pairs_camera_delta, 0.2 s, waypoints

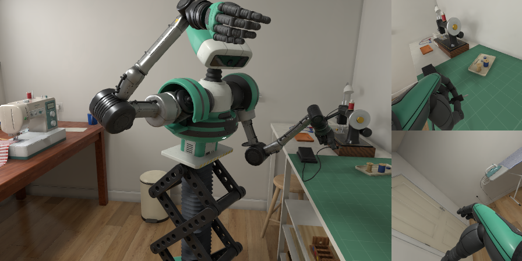R 133 -226 629, 92 29 -28, -36 31 -88, 96, tips 15 -12 123, 21 106 124, 4 106 125, -13 107 122, -28 104 102. L 613 84 1352, 39 92 7, -37 22 -90, 1, tips 17 -34 106, 19 -56 108, 6 -45 63, -10 -43 56, -22 -42 51. Base. Camera 555, 1 -97 -25

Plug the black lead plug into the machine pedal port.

R: position x=+0 y=+0 z=+0 | L: position x=-22 y=-34 z=+15 rotation rx=+0.0 ry=+3.3 rz=-0.1 grip=-1 thumb thumb_x=+3 thumb_y=-19 thumb_z=-11 index index_x=+4 index_y=+18 index_z=-13 middle middle_x=+0 middle_y=+1 middle_z=+1 ring ring_x=-1 ring_y=+0 ring_z=+1 little little_x=+1 little_y=+1 little_z=+1 | base forward=+0 left=+0 turn_left=+0.0
